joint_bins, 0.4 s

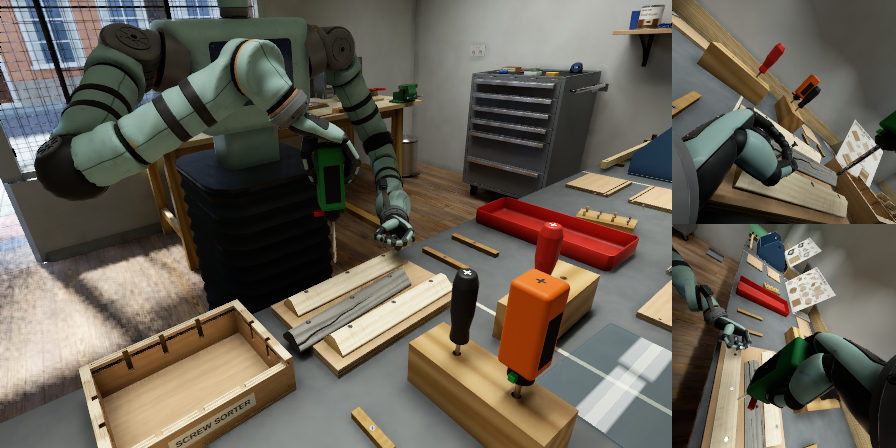R joints 53 40 -38 118 94 -93 45, 417 -42 1045, -8 6 -100, 56 83 1, 37, tips 10 15 104, 17 64 105, 3 67 105. L joints 3 32 -37 96 -3 14 114, 411 81 875, 21 -98 0, -98 -21 7, 0, tips 15 -33 90, 16 -44 91, 6 -38 54. Torso joints 309. Base. Camera 933 -387 1251, -75 51 -43, 58 81 -5

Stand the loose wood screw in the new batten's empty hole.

128 128 128 128 128 128 128 70 128 128 128 128 128 128 128 128 128 131 128 125 127 133 121 134 0 128 128 128 128 128 128 128 128 128 128 128 128 128
